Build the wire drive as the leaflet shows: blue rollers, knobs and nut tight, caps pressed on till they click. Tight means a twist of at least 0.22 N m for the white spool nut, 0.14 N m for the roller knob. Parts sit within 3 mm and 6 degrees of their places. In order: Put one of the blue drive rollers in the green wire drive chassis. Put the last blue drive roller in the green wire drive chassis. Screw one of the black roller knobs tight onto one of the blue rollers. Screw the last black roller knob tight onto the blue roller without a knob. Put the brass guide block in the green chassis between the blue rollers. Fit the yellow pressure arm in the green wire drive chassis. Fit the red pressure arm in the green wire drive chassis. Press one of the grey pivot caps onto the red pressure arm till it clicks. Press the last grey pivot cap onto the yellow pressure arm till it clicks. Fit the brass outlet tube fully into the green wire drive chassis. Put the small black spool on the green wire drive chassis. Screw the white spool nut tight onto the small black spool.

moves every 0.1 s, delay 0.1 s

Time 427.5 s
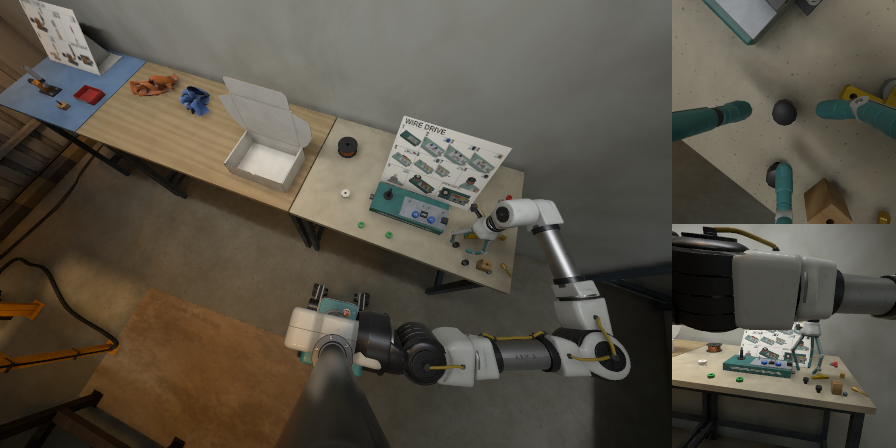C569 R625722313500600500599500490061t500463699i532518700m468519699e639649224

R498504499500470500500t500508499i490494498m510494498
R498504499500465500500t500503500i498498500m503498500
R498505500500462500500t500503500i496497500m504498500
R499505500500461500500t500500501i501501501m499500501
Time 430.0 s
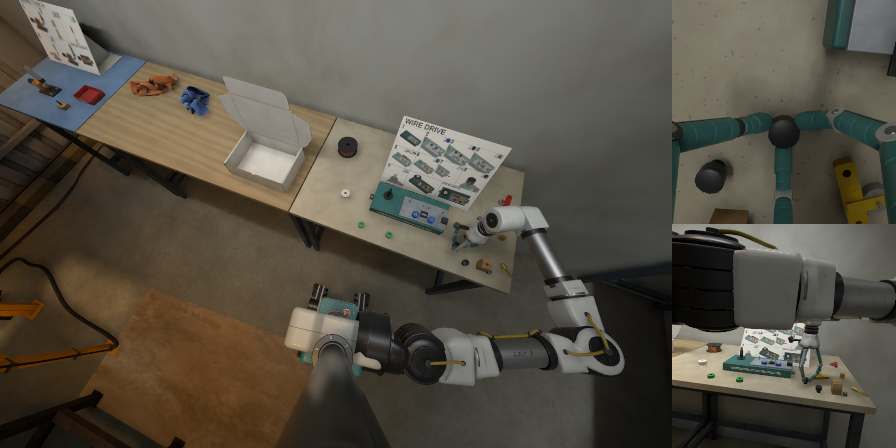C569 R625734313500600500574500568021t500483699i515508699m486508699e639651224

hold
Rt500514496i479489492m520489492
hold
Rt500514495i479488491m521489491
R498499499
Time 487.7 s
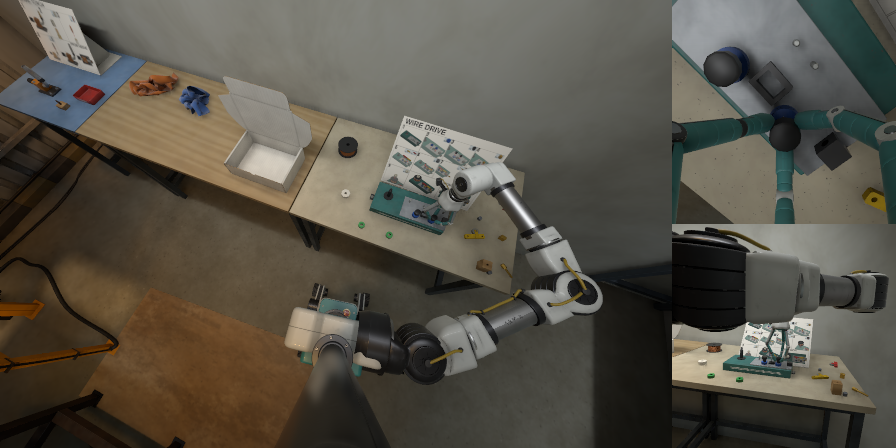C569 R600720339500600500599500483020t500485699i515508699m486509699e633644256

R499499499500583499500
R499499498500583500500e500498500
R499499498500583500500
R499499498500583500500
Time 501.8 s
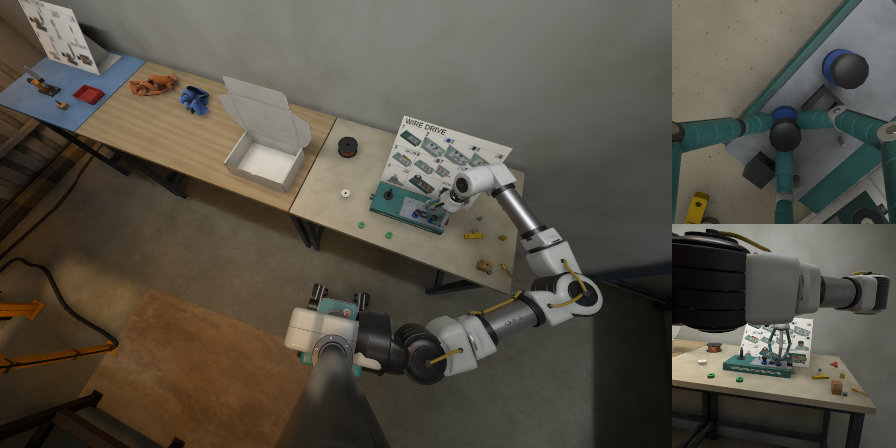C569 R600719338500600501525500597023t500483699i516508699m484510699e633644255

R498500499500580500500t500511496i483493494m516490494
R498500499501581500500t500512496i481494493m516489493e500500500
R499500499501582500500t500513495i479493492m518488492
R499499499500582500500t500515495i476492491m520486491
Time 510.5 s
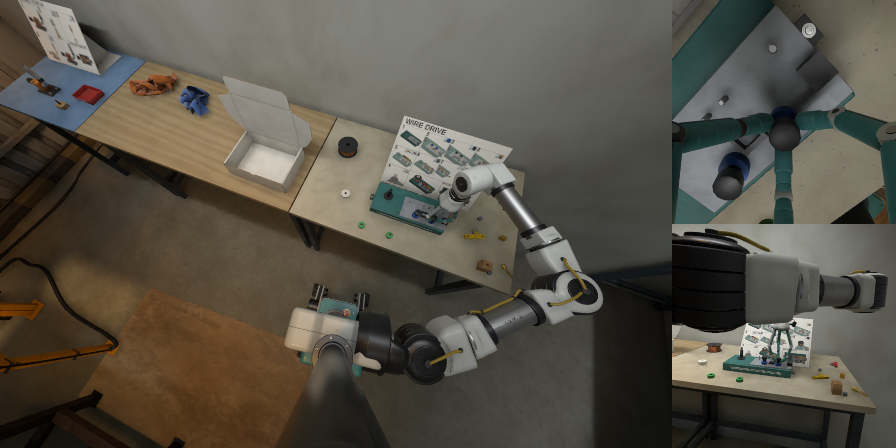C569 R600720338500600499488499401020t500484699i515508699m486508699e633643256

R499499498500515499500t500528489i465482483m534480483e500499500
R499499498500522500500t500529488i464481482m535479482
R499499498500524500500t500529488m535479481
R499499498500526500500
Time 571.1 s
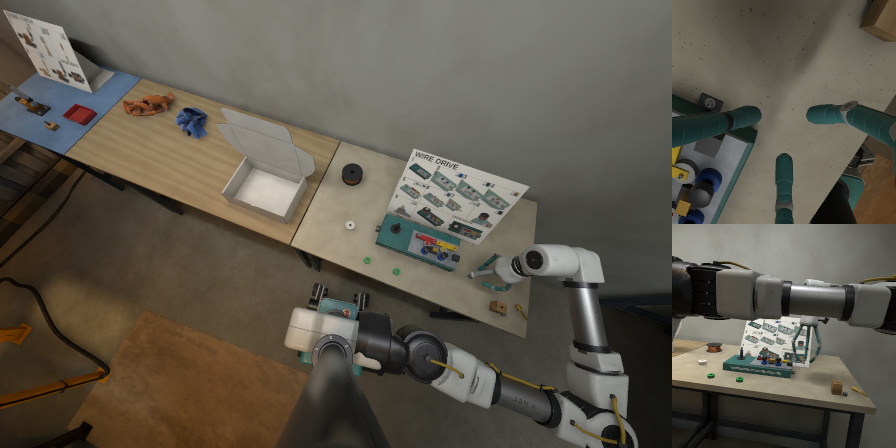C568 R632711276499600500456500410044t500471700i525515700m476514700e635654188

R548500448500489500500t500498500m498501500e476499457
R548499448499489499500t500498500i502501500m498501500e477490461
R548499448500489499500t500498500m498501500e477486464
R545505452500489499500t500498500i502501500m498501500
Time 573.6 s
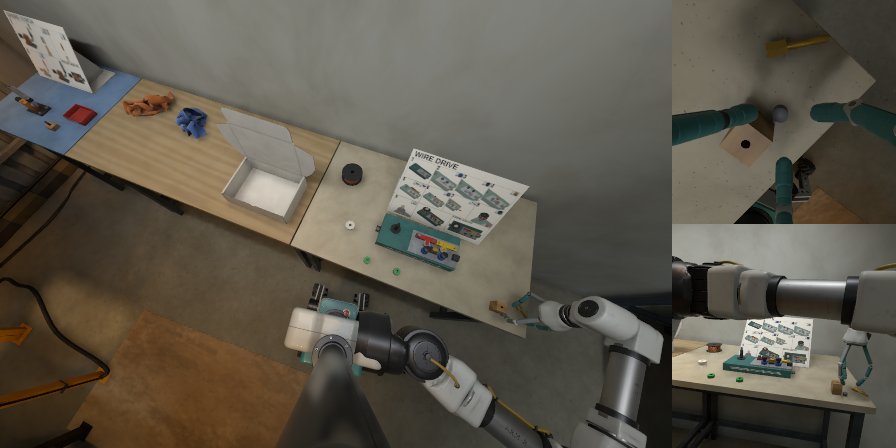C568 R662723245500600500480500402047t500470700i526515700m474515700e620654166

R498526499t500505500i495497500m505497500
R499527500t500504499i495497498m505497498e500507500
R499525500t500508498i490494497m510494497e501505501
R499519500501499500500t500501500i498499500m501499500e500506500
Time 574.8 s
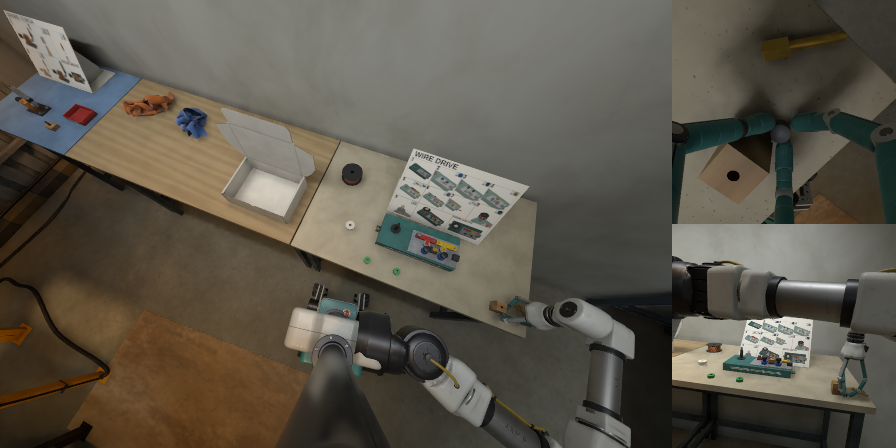C568 R662735245500600500480500402016t500485700i512507700m487508700e620656165

Rt500503498i495497497m506496497
Rt500504498m506495497
Rt500505498i496498498m507495497
Rm506495498
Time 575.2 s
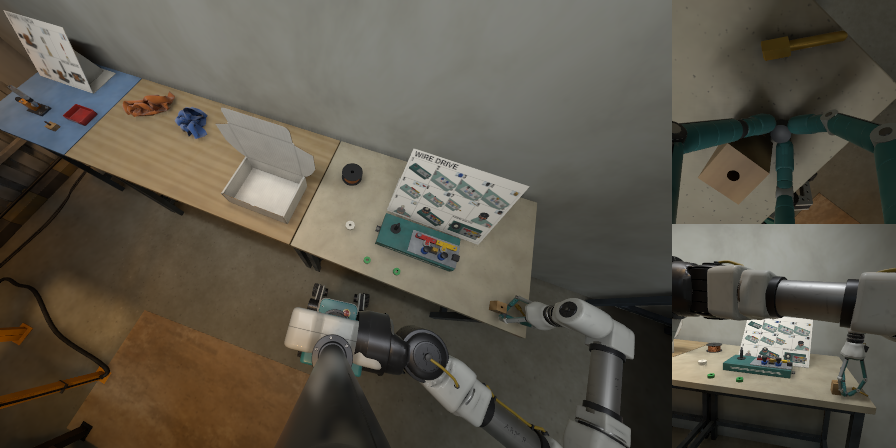C568 R662735245500600500480500402013t500485699i509505698m489507699e620656165

Ri495498499
hold
hold
R499492500
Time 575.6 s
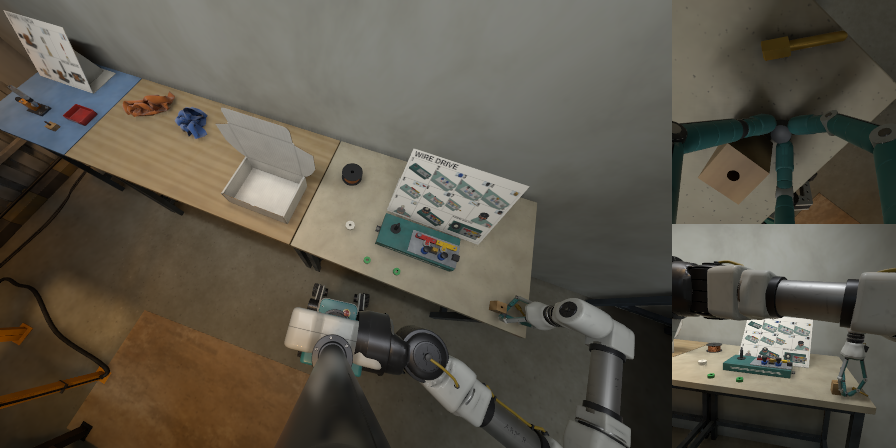C568 R662735245500600500480500402013t500486699i509505698m489507699e620656165

R499484500
R499472500
R498463500m506494497e501497501
R495454504e504497505
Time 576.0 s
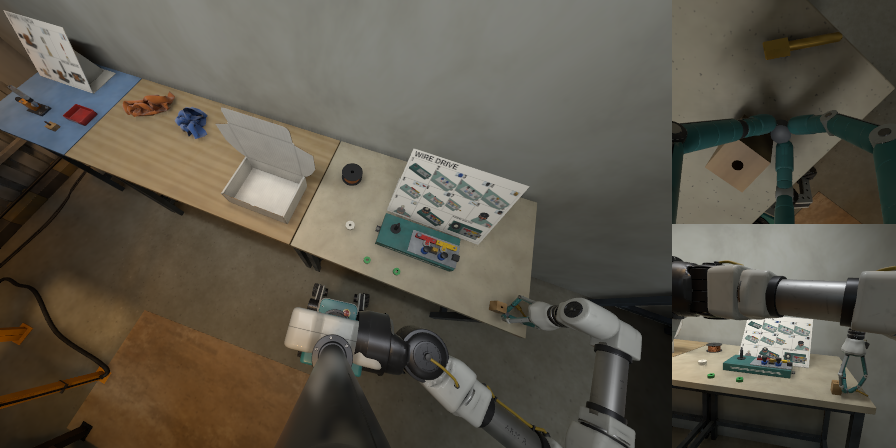C568 R662731245500600501480501402013t500486699i509505698m488507699e620655165

R491449511500499500500e507497509
R482455525500496500500e513496517
R473466538499494500500e519495526
R466480549499492500500e523498532
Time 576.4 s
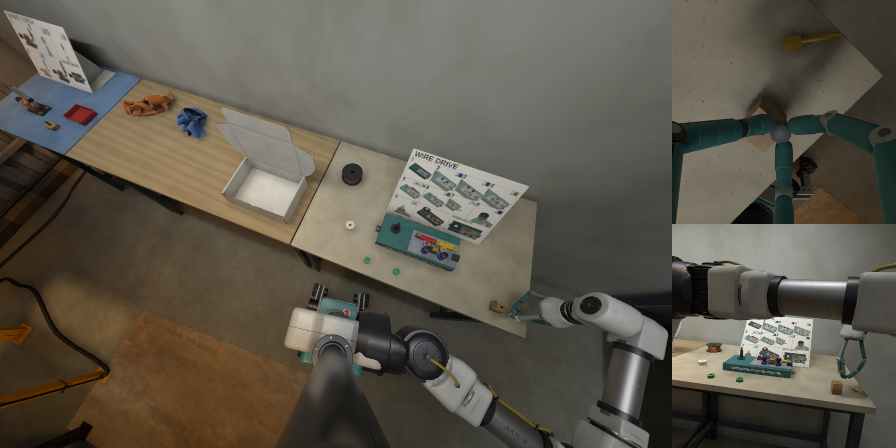C568 R659717249500600501482501402013t500486699i509505698m488507699e621654167

R463489555499491500500
R461495557500490500500
R460498558500490500500
R459499558500491500500
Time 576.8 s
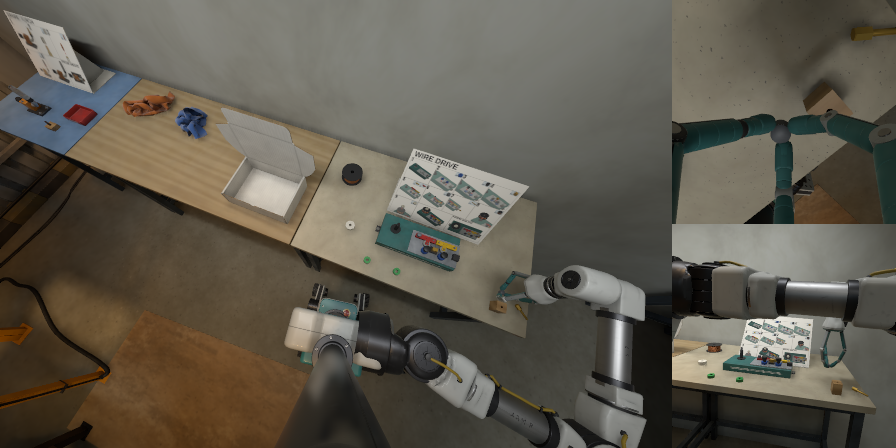C568 R649713266500600500492500400013t500486699i509505698m488507699e629653178

R459499558501491501500
R459498558501491501500
R460498557501490501500
R461498556501491500500
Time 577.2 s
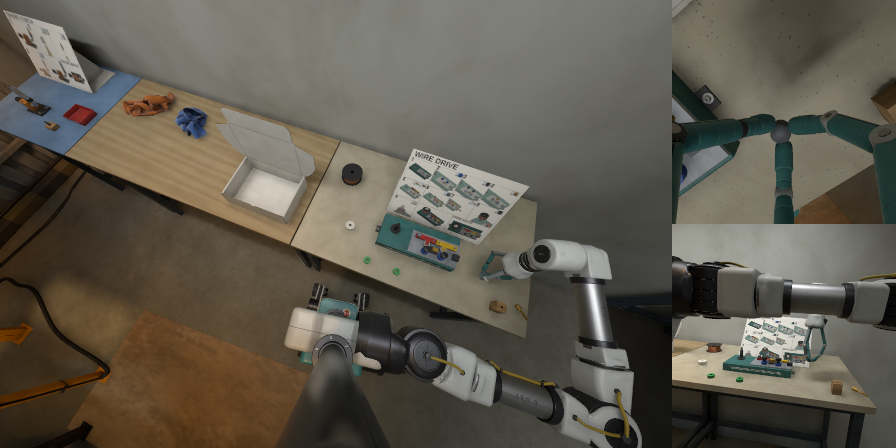C568 R637713284500600500501500400013t500486699i509505698m488507699e636652193

R462499554501491500500
R465500549501492500500
R469500543501493500500
R475503533500494500500
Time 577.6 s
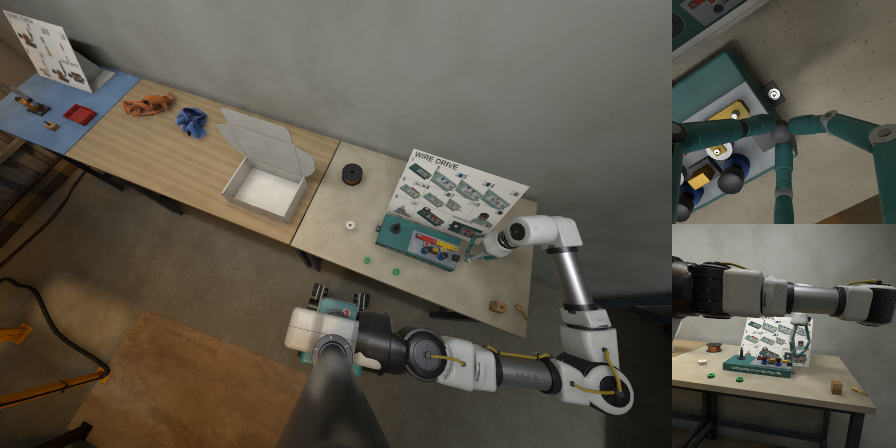C569 R626714300500600500511500401013t500486699i509505698m488507699e641652211

R481505525
R488505515500497500500
R493504507
hold
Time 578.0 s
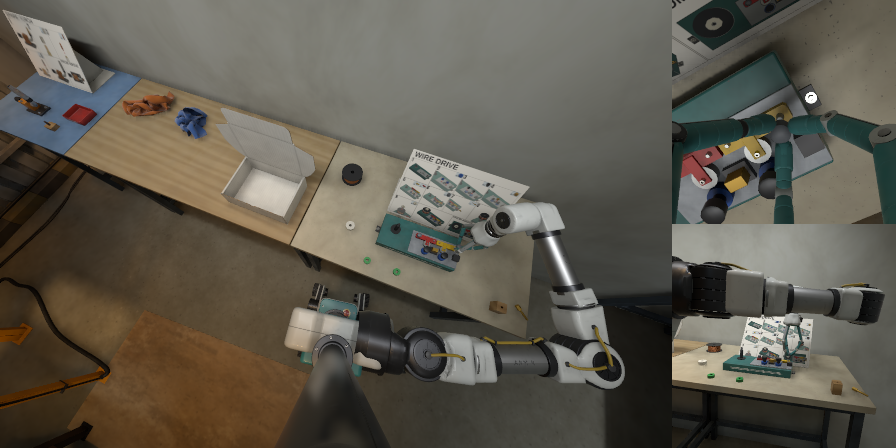C569 R621715308500600500515500401013t500486699i509505698m488507699e642652222

R498501500
hold
hold
hold
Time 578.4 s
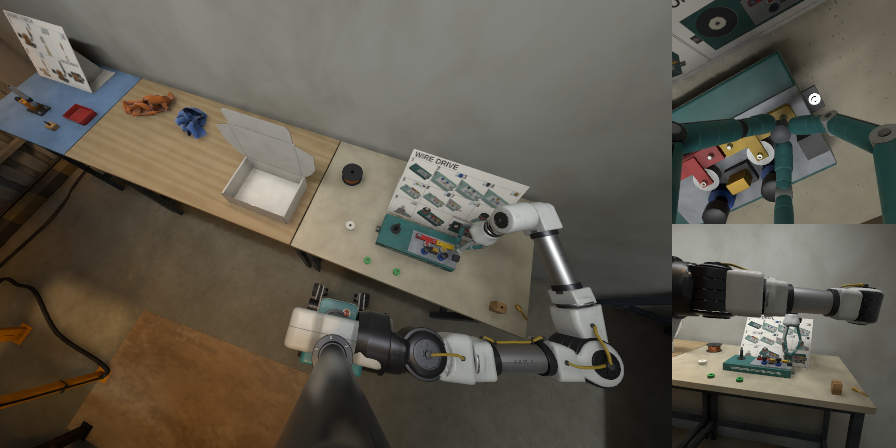C569 R620716308500600500516500401013t500486699i509505698m488507699e642653222

hold
Ri496497498m507494497
hold
R498498498
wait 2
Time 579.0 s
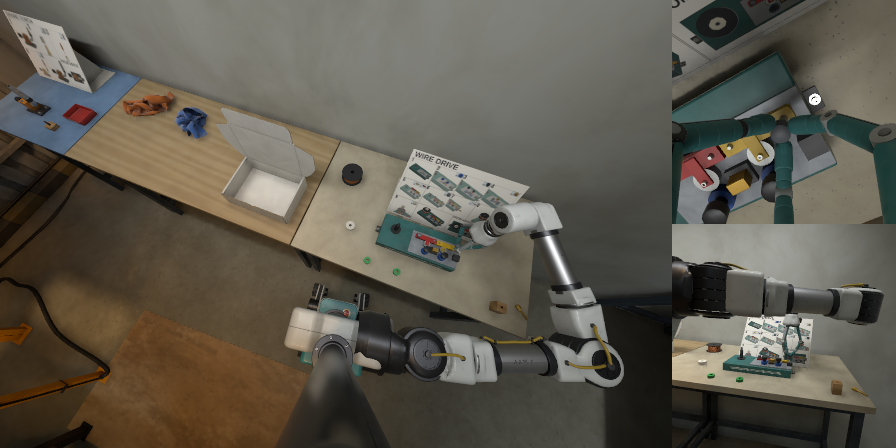C569 R620716308500600500516500401013t500485699i509505698m488507699e642653222

hold
hold
R499500499t500507498i492495497m510491496
R500502499t500508498m511490495
R500505499i491494497
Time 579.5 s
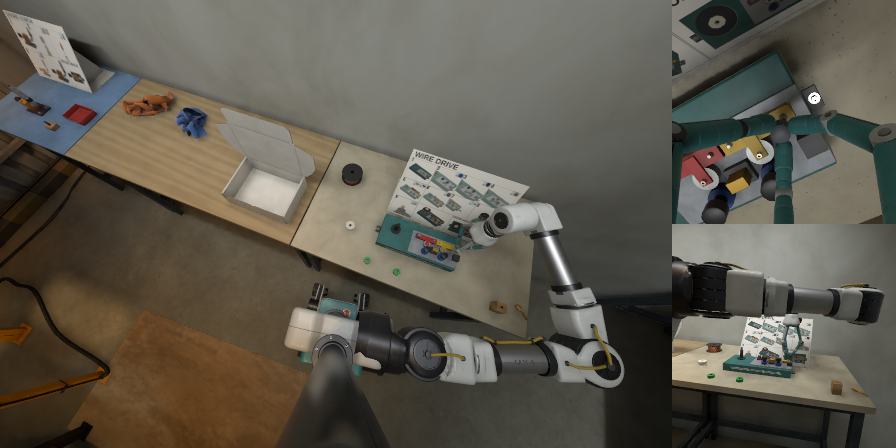C569 R620716308500600500516500401012t500486699i509505698m488506699e642653222

R500506499
R500506499
R500506499
R500506499
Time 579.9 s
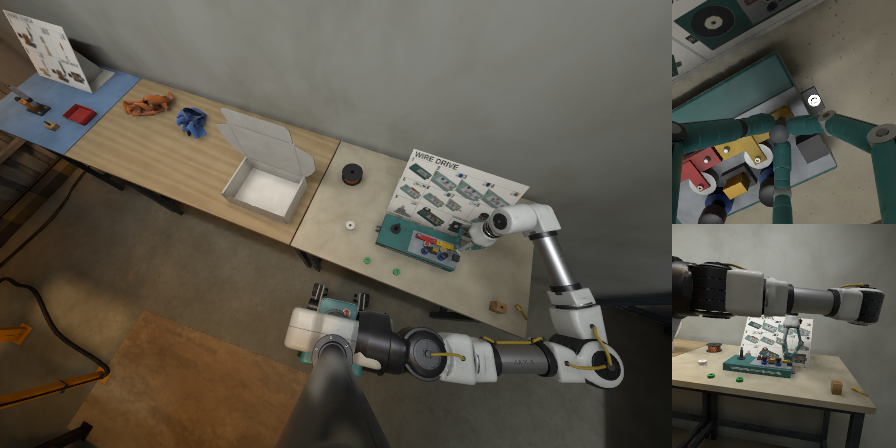C569 R621718308500600500516500401012t500485699i508504698m488505699e642653222

R500507499
R499506499
R499506499t499509497i493495496m512492495
R499506499
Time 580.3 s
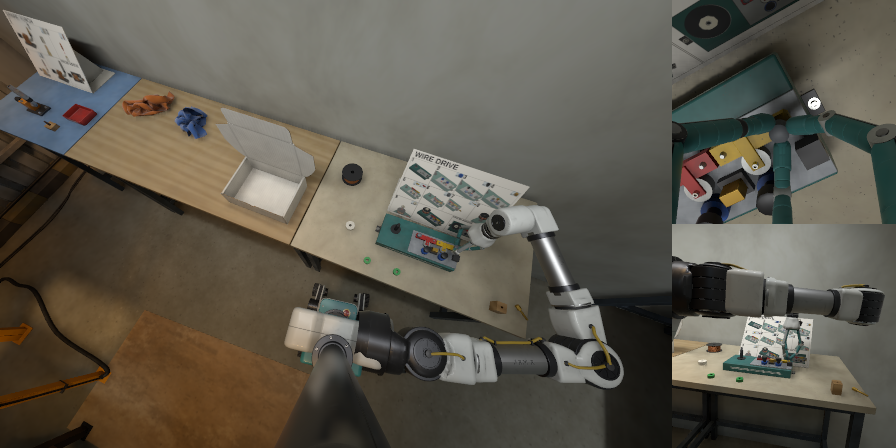C569 R621720308500600500516500401012t500485699i508504698m488505699e642653221

R499506499
R499506500
R499506500
Rt499510497i491494497m513490495
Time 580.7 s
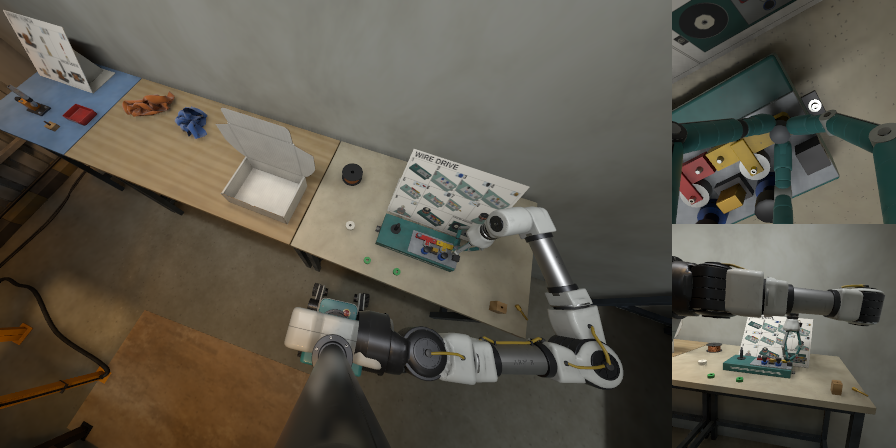C569 R621722308500600500516500401012t500485699i509504697m489506698e642653221

Rt499512497i489493496m515489494
Rt499513496i487492495m516488493
Rt499513496
Rt499512496
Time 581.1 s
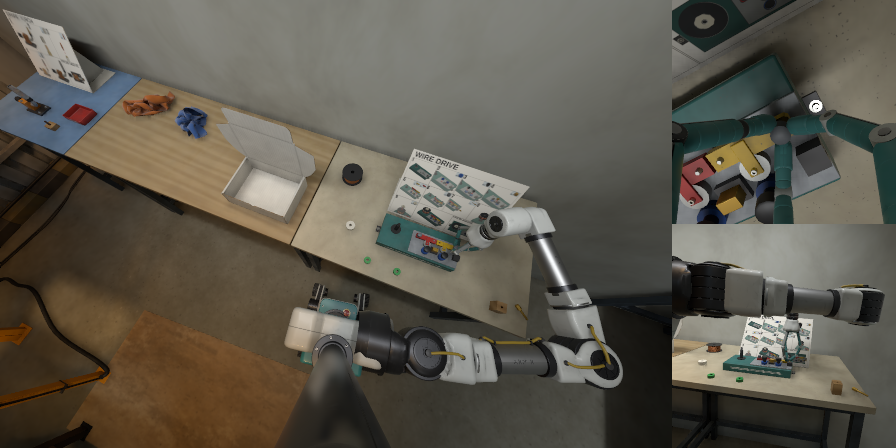C568 R622723308500600501516501401011t500486698i508504697m489506698e643654222

Rt499512496
Rt499509497i491494496m511491495
R499503499t500502499i497498499m503497499
R499502499t500499500i501500500m499500500
Rt500499500i501501500m499501500
R499499499t500498500i502501500m498501500
R499494499m498501501
R499485498t500498500i502501500
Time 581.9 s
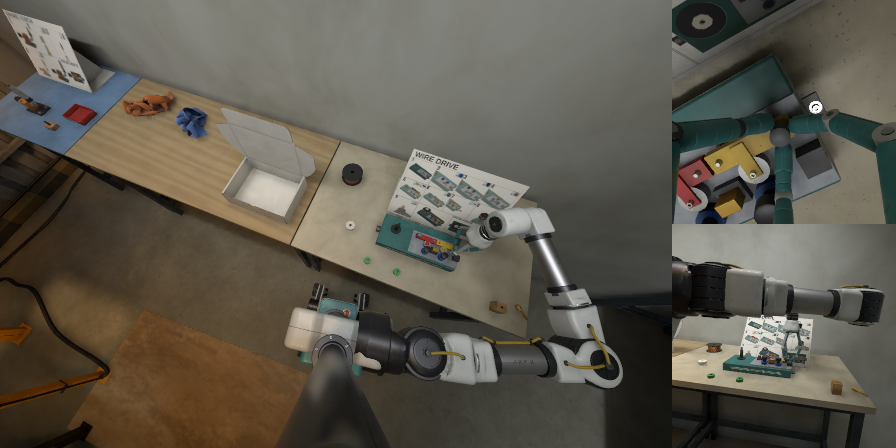C569 R621723308500600500516500401017t500483698i510506697m486507698e643654221

R501474496500498500500i502501500
R507468491500496500500t500497501i506503501m497502501
R518469480501490500500t500497501i506504502m496503501
R528475469501485500500t500496501i506504502m495503501
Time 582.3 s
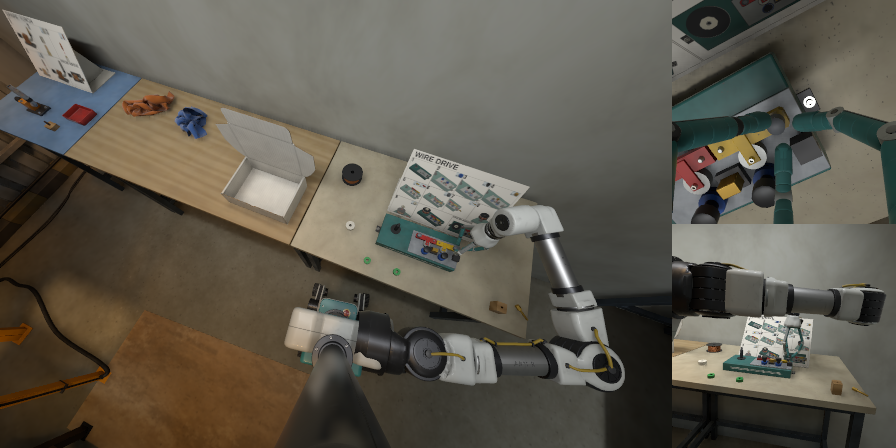C569 R622716306500600500518500402024t500481699i515508698m484509699e642653220

R537484459501480500500t500496500i504503501m496503500
R542491454501478500500t500497500i503502500
R545496451501477500500t500496500i504502500m497502500e489502446
R546498450501476500500i503502500e487505448
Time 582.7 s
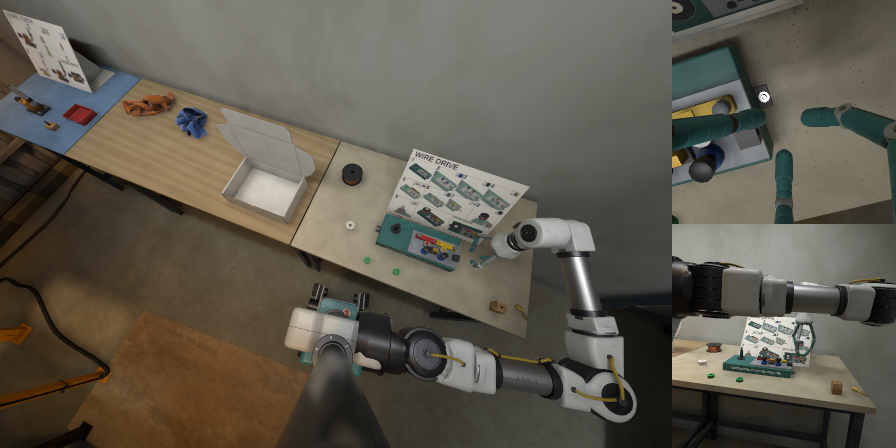C569 R634711295499600502537502407035t500476699i520512699m479512699e641652208

R546498450501476500500t500496500i504502500m496502500
R546499450501475499500i503502500
R546499450501475499500t500496500i504502500m496502500
R547499450501475499500
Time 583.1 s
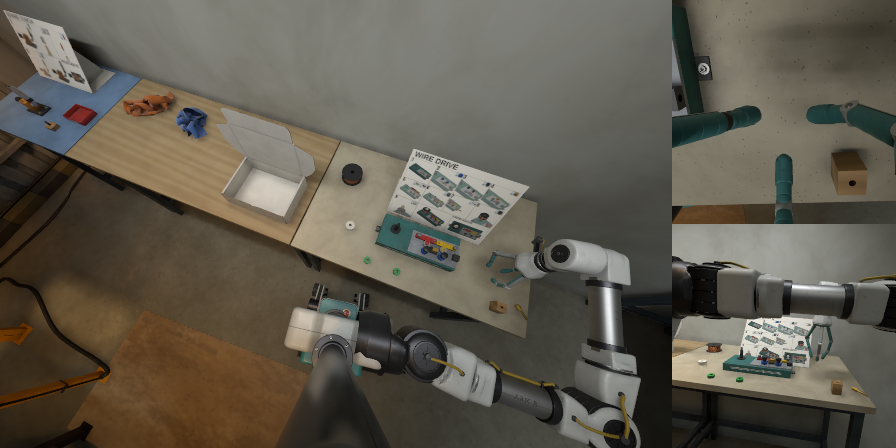C568 R648711280498600503560503420045t500471699i525514700m475514699e636653193

R547498450501476499500t500496500i503502500m497502500e485502468
R547499450501476499500m497502500e485503470
R546499450501476499500t500496500i503502500m496502500e486504474
R545501451501476499500i503502500e489503480
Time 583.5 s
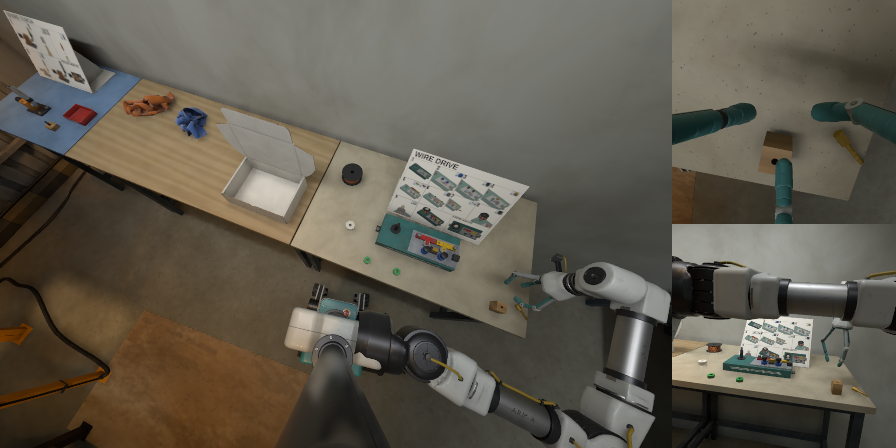C568 R663711265498600504578504438054t500467699i528516700m471517699e631653182

R540509456501478499500t500497500i503502500m497502500
R534517463501481499500
R523526474501487499500m499501500
R514529484
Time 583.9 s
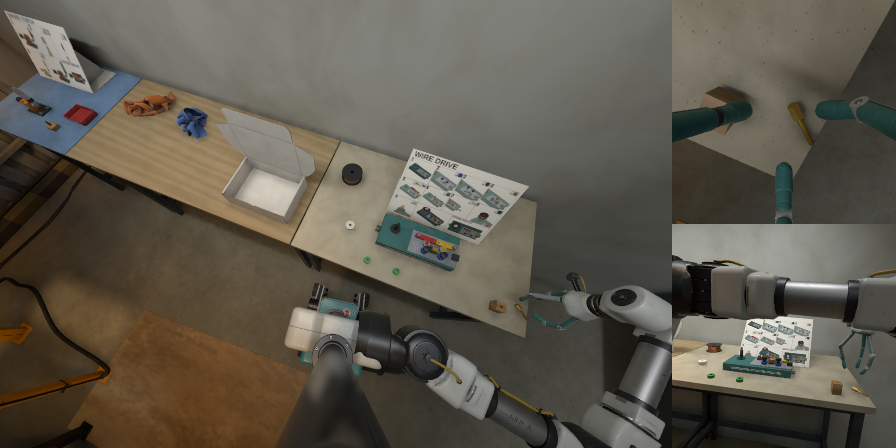C568 R675715253497600505590504457061t500463699i532518700m468519699e628654176

R505526492
R501519497500498500500
R499511499
hold
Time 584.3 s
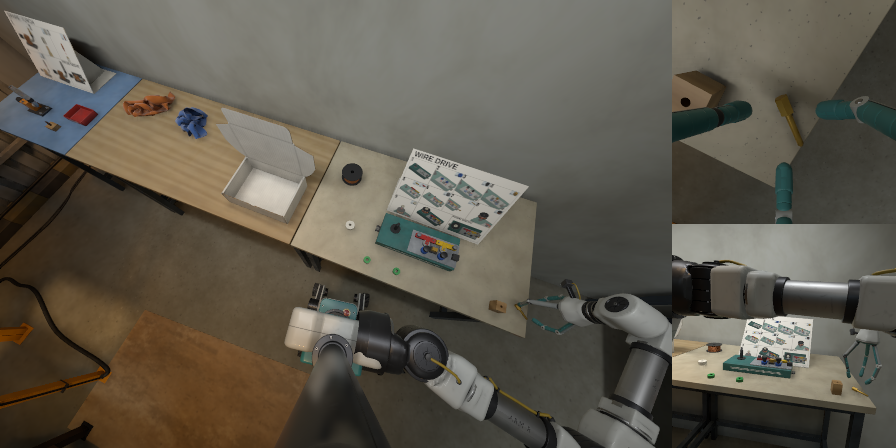C568 R678723250497600505592504461061t500463699i532518700m468519699e626655174

hold
hold
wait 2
R499504500t500503500i497498500m503498500
R499510500500501499500i496498499m504498499e501505502
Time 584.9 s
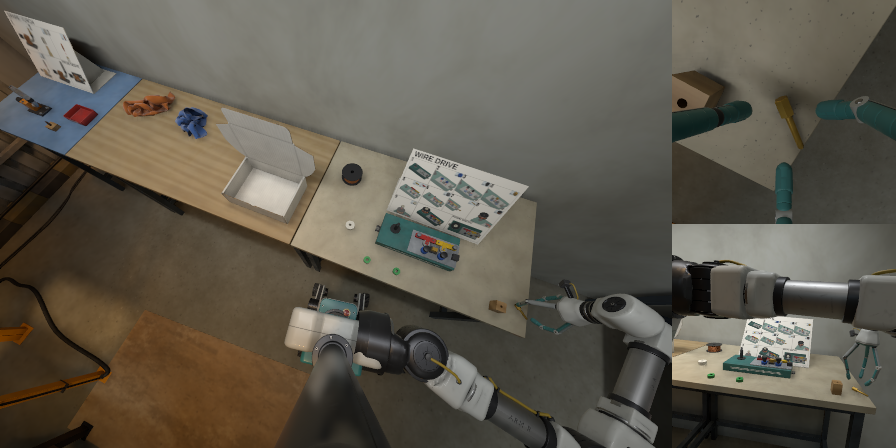C568 R678724250497600505592504462061t500463699i532518700m468519699e626655174

R499518501t500508499i490494498m510494498
R498524501t500504500i497498500m503498500
R498525501500501500500t500504500i498499501m502498501
R498524500t500503500i497498500m503498500
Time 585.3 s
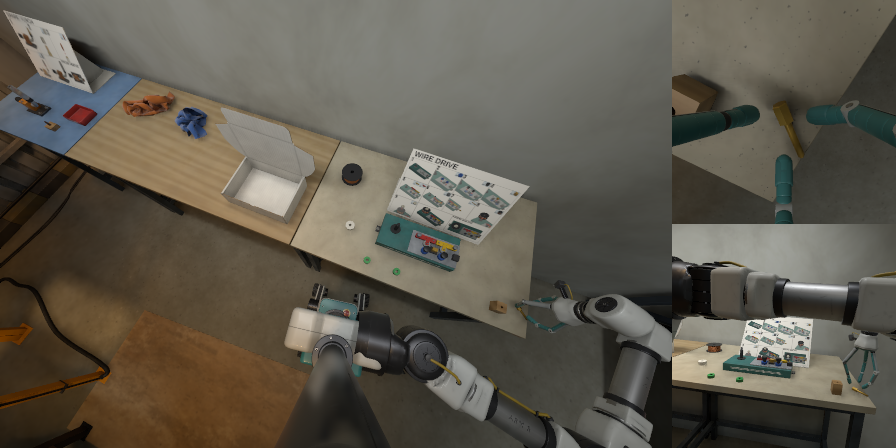C568 R678729250498600505592504461046t500470699i525514699m475515699e626655173

R499518500t500509498i489494497m511494497
R499512500t500503500i498499500m502499500
Rt500506501i497498502m503498502
Rt500509501i494496502m506497502
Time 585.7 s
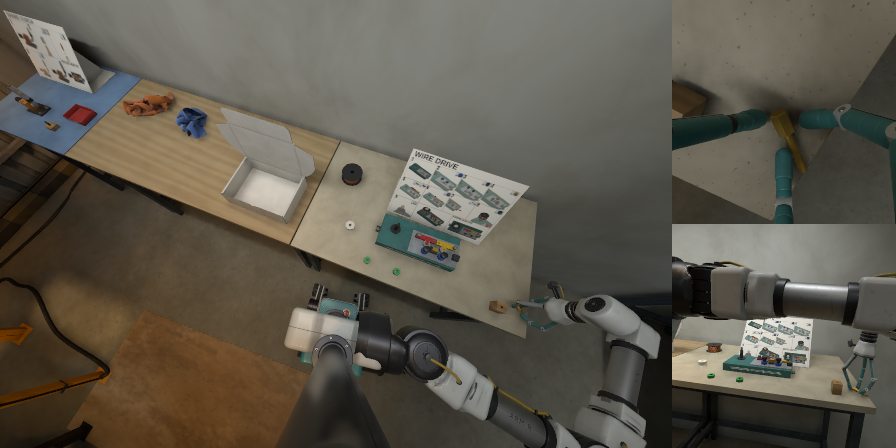C568 R678735250498600505592504460033t500476699i519511698m480511698e626655174

Rt500511501i491495501m509495501
Rt500503500i496498499m504498499
Rt500506497i490494495m508496496
Rt500511495i483490492m513493494
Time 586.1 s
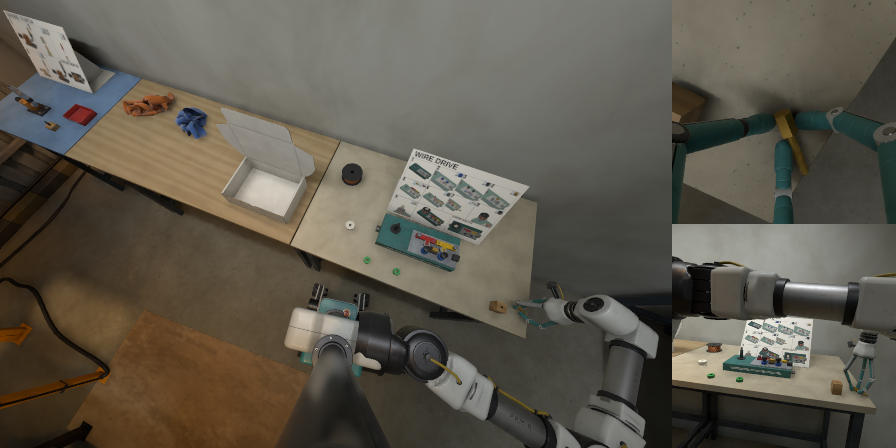C568 R678736250498600505592504460018t500485700i514509700m487507699e626655174

Rt500512496i483489493m513494495
Rt500510497i484487493m510498497
Rt500508497i483486493m509501498
Ri485486493
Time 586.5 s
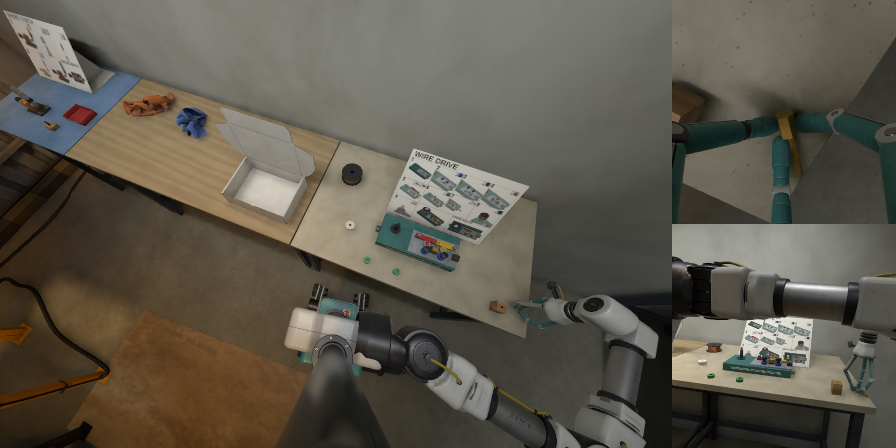C568 R678736250498600505592504460012t500489698i513509699m491503697e626655174

Rm510501498
hold
Ri485487493m509502498
hold
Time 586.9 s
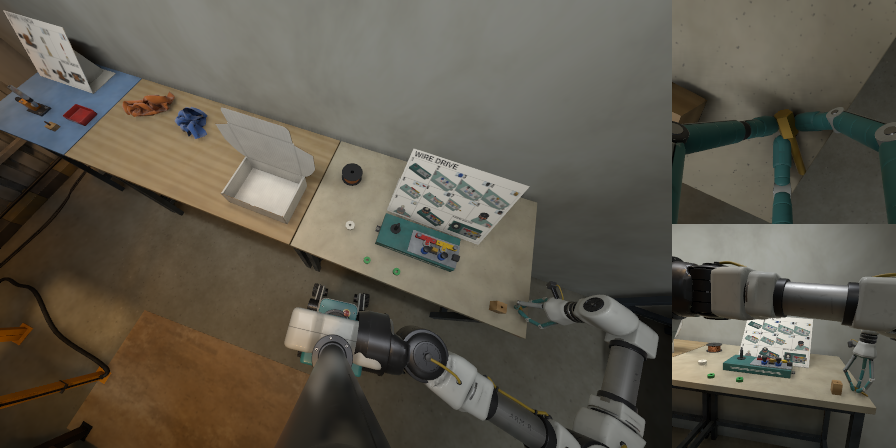C568 R678736250498600505592504460012t500488698i514508699m492503697e626655174

R498498499
R498491499i485486493m509503498
R498483499
R499471500e502501503
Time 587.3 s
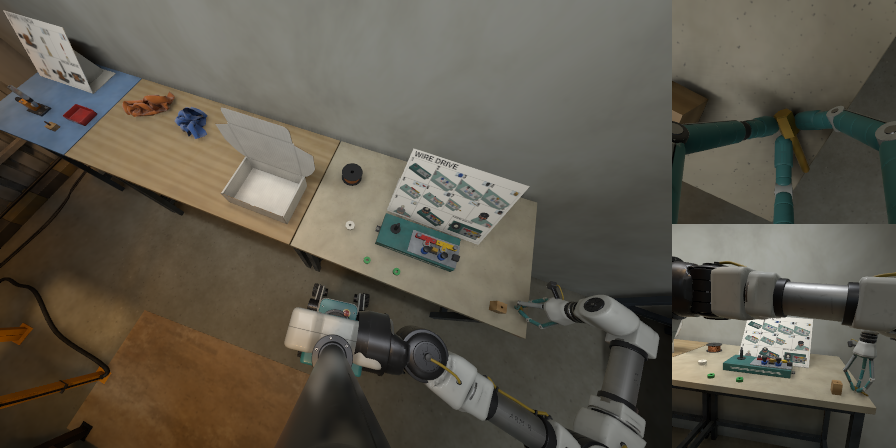C568 R677735250498600505592504460012t500489697i515507699m493505697e626655174

R497462501500502500500
R491454507499512501500
R483452515499525502500i482488492m506501498
R474461524498540503500e508497513
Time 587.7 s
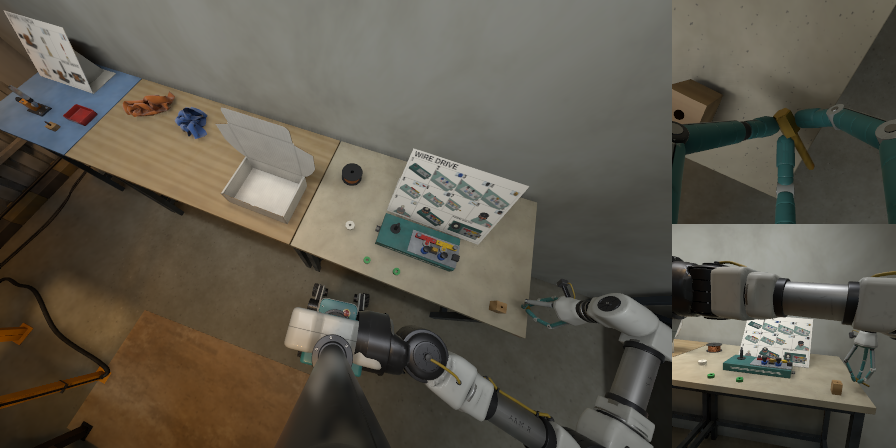C568 R676724251498600505589504455012t500489697i516507699m494505697e626655174

R468474532498551503500e509499515
R464486535497558504500t501507498i481488492m505501499e511500519
R462493537497562504500e511499519
R461496537497563504500e511500519
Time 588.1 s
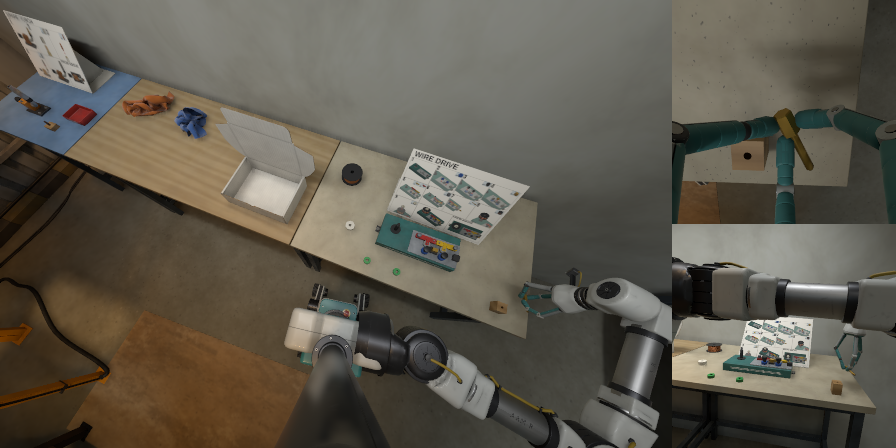C568 R667715260497600504555505417012t500489697i516507699m493505697e628653177

R460498538497563504500
R460498538497563504500
R461499538497564504500
R461499537497564504500t501506498i481487492m506502499e511499525
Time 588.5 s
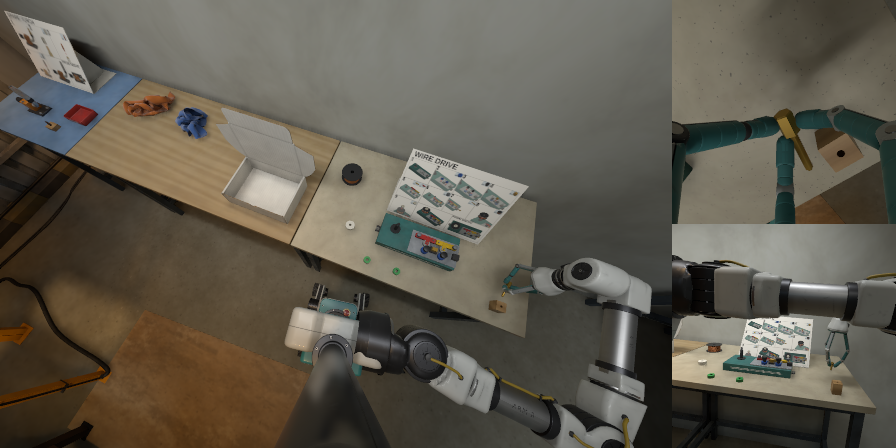C568 R656716273495600504492503400012t500489697i516508699m493505697e632654184

R461499537496563504500e512501529
R461499536496562504500
R462500535496560503500
R466505532496555503500
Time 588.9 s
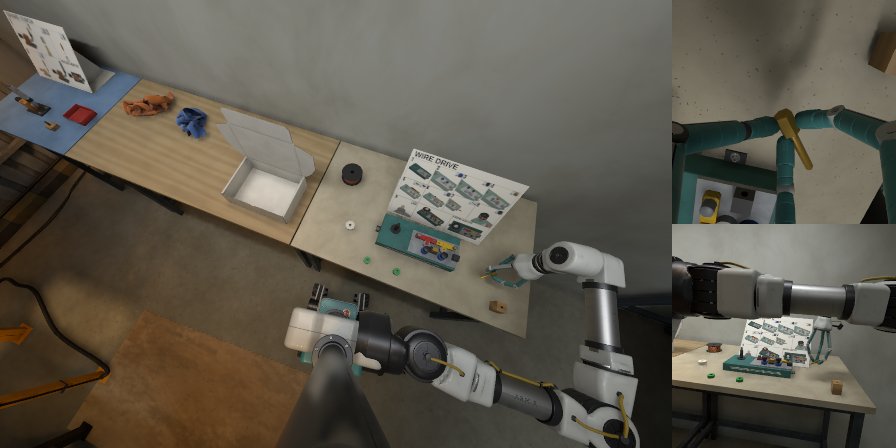C568 R644716284493600503432498427012t500489697i516508699m493506697e636653192

R470510527497548503500
R479516520498535502500
R486519512499522501500
R492516505
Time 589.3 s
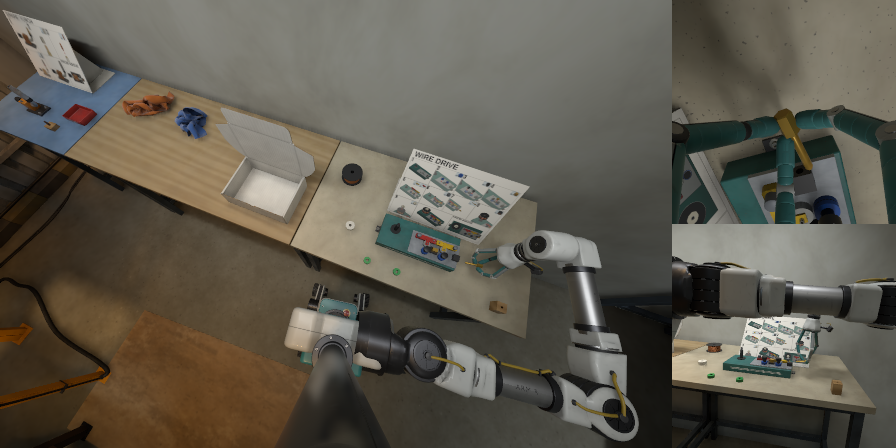C569 R636719292493600503406494467012t500489697i516508699m493506697e639652200

R496511501
R498505500500502500500
hold
hold
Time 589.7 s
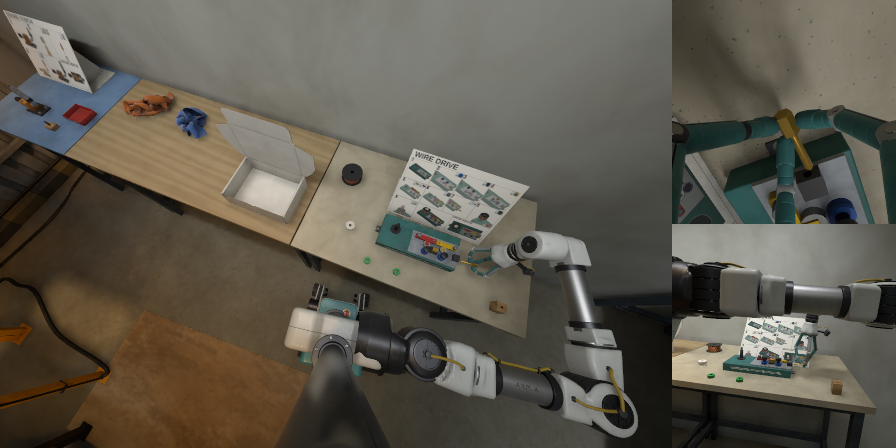C568 R635723293493600503404494473012t500489697i516508699m493506697e639652201

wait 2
R499499500500500501500
R499500500501502502500t501506498i480487491
R498500501502503504500
R498501501502504505500
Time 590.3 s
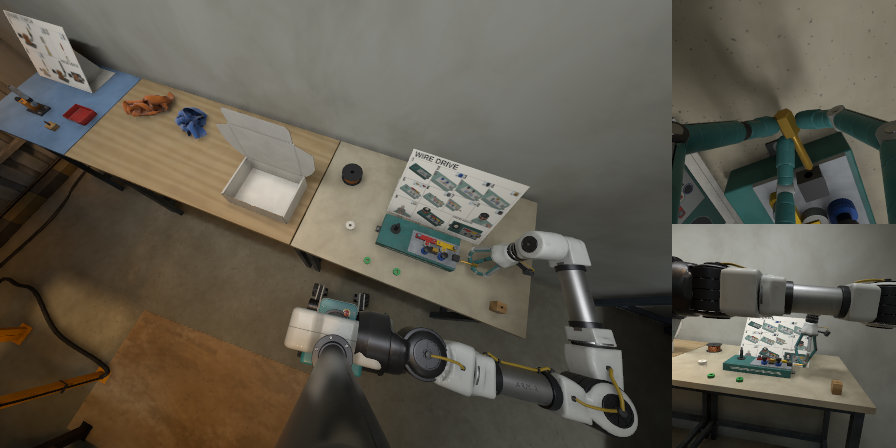C568 R635724293492600503404493474012t500489697i515508699m493506697e639653201

R497500501502503504500
R496500501
R494499502
R492498502
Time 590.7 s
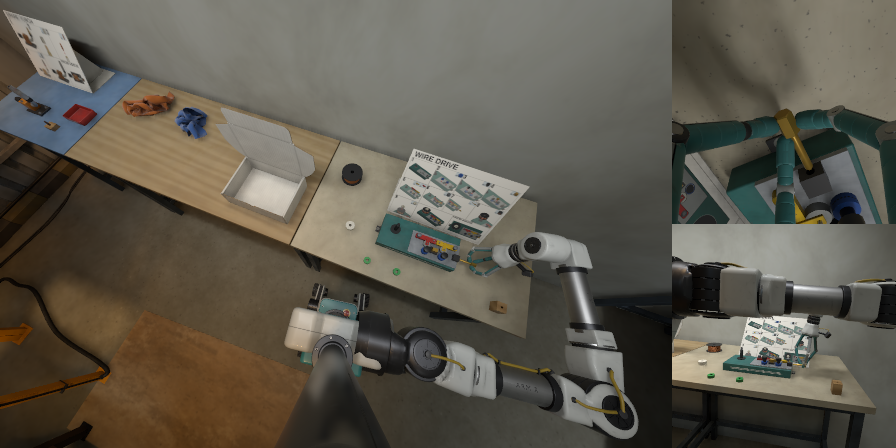C568 R634724294488599505403489477012t500489697i515508699m493506697e639653200

R492498502
R492498502
R492499502
R492499502
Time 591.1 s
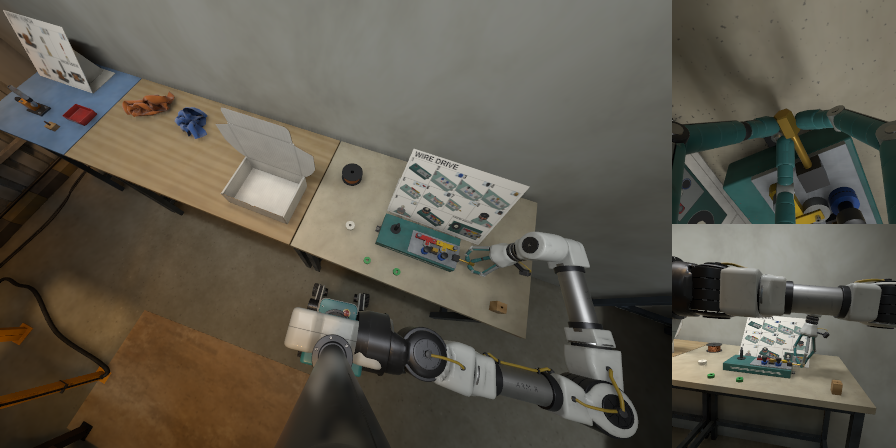C568 R633724294488599506403489477012t500489697i515508699m493505697e639653201

R492499502
R492498502
R493498502
R495498501500500501500
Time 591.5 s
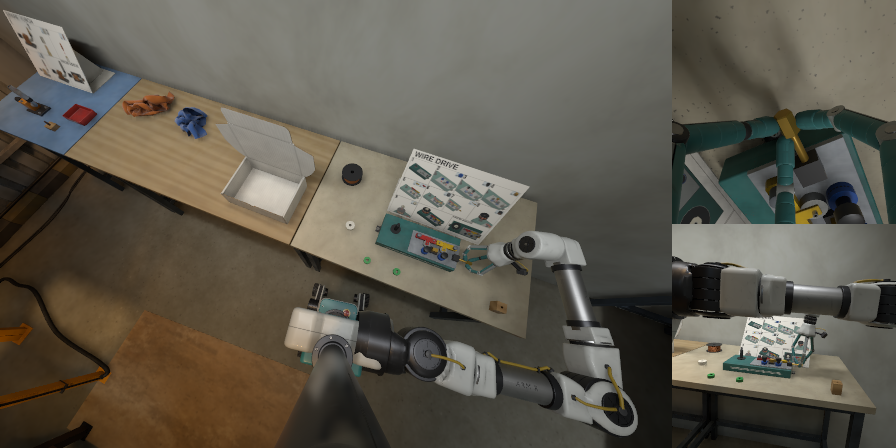C568 R631724295488599506403489477012t500489697i515508699m493505697e639653202

hold
hold
hold
Rt501504499i485491494m504502499
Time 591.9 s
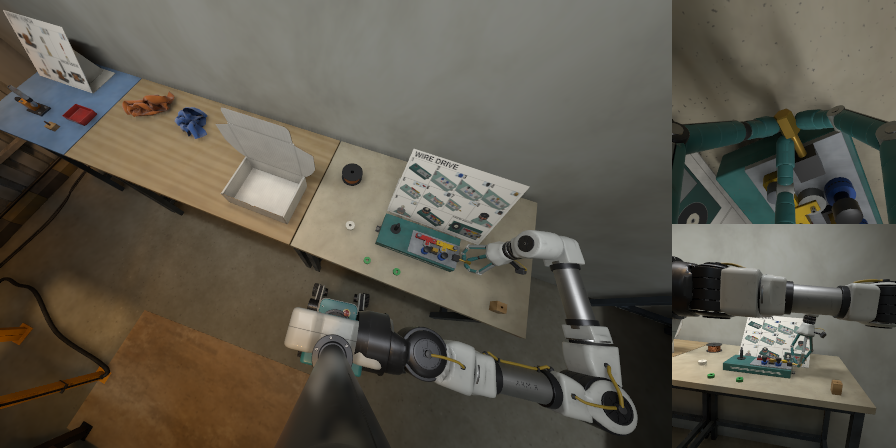C568 R630724296487599506403488477012t500489697i515508699m493506697e639653202

Rt500501500i495497499m501501500
Rt500499500i501500500m499500500
Rt500499500i501500500m499501500
Rt500498500i501500499m498502500
